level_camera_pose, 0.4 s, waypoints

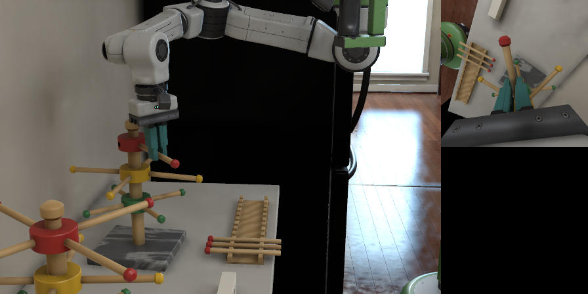R -140 391 1307, 5 100 3, -84 6 -54, 11. Base. Camera 671, 0 28 96, 100 1 0
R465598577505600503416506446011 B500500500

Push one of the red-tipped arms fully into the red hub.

R464598578491599495416489446000
